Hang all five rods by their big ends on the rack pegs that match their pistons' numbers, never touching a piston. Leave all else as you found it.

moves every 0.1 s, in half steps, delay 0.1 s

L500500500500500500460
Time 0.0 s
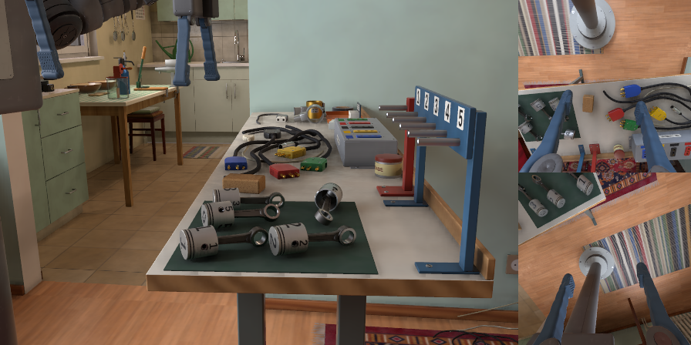C513 R420511428500600500467500406124e365460367 L469520519500600500533500594124e456454602

L502502497498496503460
L503504492494490510460
L506510483486480522500
L509514475479470534500
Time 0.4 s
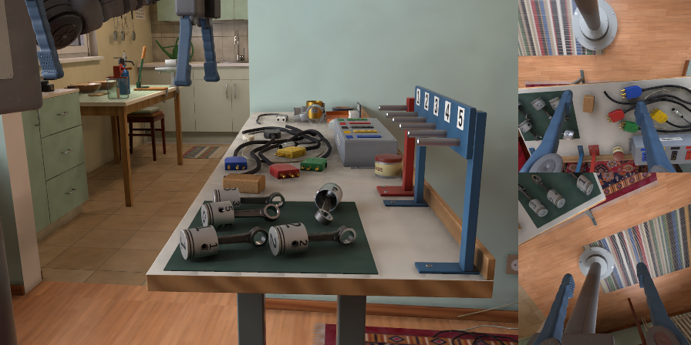C513 R420511428500600500467500406124e365460367 L470520518495600497528504596110e456456602

L514516466472462541460
L514516462469458546460
L517518458468456548460
L517518458468454548467
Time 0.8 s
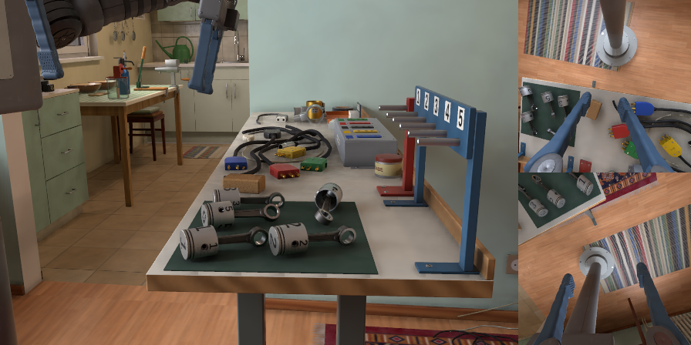C513 R420511428500600500467500406124e365460367 L472523512473593477502524597030e458464604

L519518458469454549500
L520516456469452549500
L522516453469452549500
L522516453469452549500
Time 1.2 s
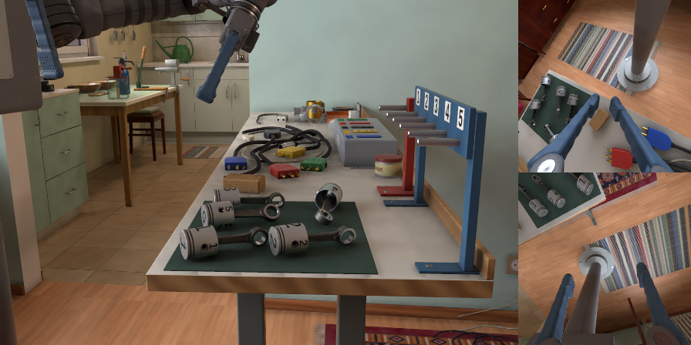C513 R420511428500600500467500406124e365460367 L475526504457577453468536588021e459472606

L526516450471452550500e499538509
L527516449471452550500
L530516448474450550500
L533516447475448551500
